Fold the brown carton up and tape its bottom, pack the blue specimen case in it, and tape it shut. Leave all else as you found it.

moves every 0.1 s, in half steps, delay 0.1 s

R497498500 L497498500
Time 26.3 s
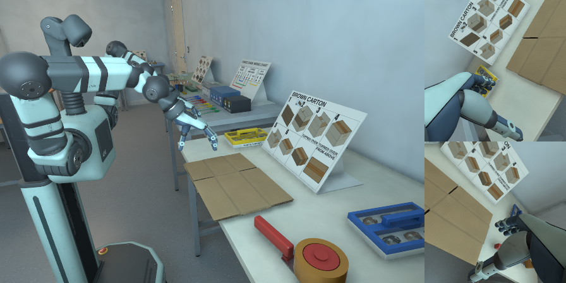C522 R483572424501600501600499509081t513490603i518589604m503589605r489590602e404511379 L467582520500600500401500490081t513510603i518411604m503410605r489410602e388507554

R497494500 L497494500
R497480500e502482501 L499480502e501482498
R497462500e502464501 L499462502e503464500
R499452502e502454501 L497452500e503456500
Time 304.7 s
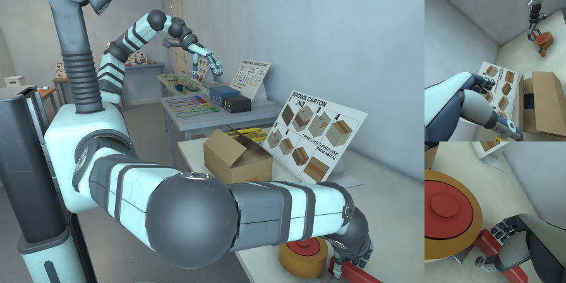C522 R563617352499600500577500563048t513509605i518569606m503570605r490570602e489540304 L490529490511599495411512545081t513510603i518410604m503410605r489410602e401508515

R497510500
hold
hold
hold
hold
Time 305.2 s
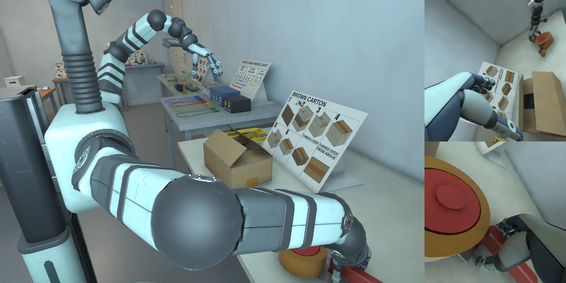C522 R563621352500600500577500563048t513509605i518569606m503570605r490570602e490541305 L490529490511599495411512545081t513510603i518410604m503410605r489410602e401508515

hold
R499496502
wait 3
Rt500503500i500497500m500497500r500497500
Rt500505500i500495500m500495500r500495500
Rr500495500
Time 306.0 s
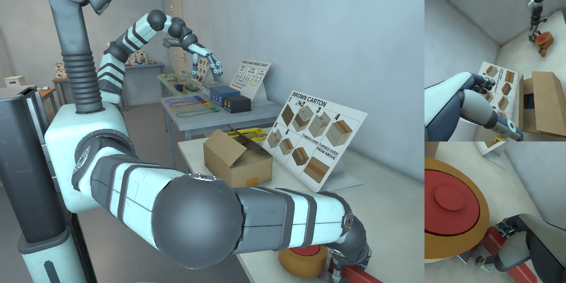C522 R563621352500600500577500563046t513510605i518568606m503568605r490568602e490540305 L490529490511599495411512545081t513510603i518410604m503410605r489410602e401508515

Rt500504500i500495500m500495500r500495500
Rt500504500i500494500m500495500r500495500
Rt500504500i500494500m500495500r500495500
Rt500505500i500494500m500495500r500495500
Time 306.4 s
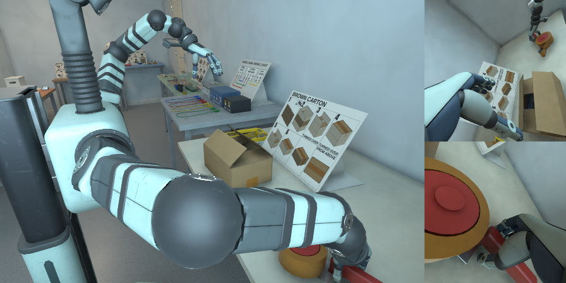C522 R563621352500600500577500563034t513515605i518561606m503562605r490562602e490540305 L490529490511599495411512545081t513510603i518410604m503410605r489410602e401508515

Rt500505500i500494500m500495500r500495500
Rt500505500i500494500m500495500r500495500
Rt500505500i500494500m500495500r500495500
Rt500505500i500494500m500495500r500495500
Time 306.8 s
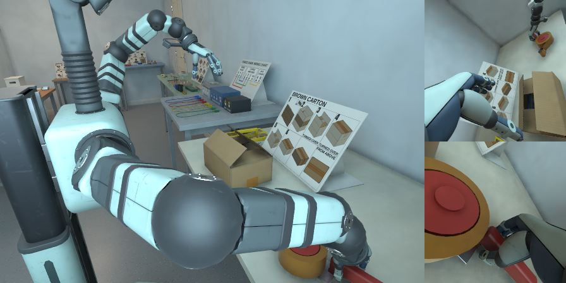C522 R563621352500600500577500563022t513520605i518554606m503556605r490556602e490540305 L490529490511599495411512545081t513510603i518410604m503410605r489410602e401508515

Ri500499499m500495500r500495500
Rt500500499m500495500r500495500
Rt501513496i500491497m500498498r500494499
Rt502525491i499484495m500495497r500497499
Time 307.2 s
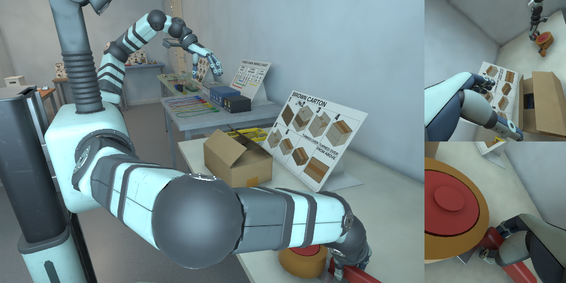C522 R563621352500600500577500563020t513520605i518553605m503552606r489551603e490540305 L490529490511599494411512545081t513510603i518410604m503410605r489410602e401508515

Rt503534486i499481493m501493496r500495498
hold
R498488499
R497470500r501495498
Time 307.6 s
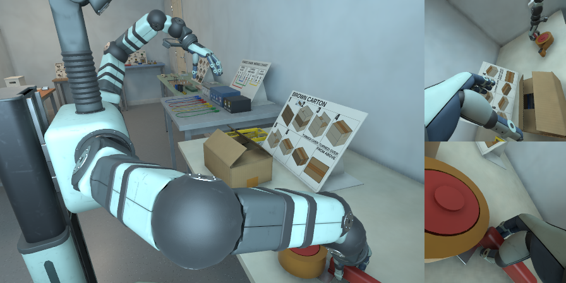C522 R563620352500600500577500563016t513523605i518551605m504552605r489551602e490540305 L490529490511599495411512545081t513510603i518410604m503410605r489410602e401508515

R497444500i498481492
R497418500
R497404500e487476497
R497400500r500497499
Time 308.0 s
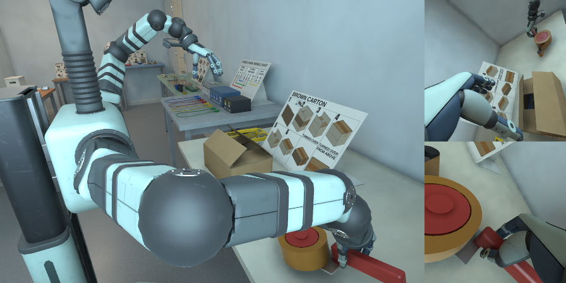C522 R563608352500600501577500564016t512522605i513551605m504551604r490549602e487538303 L490529490511599495411512545081t513510603i518410604m503410605r489410602e401508515

R497402500m500495499r500499500
R497404500r500498500
R497404503498502499500
R501408508501504496500i504479492m500495498e499472513
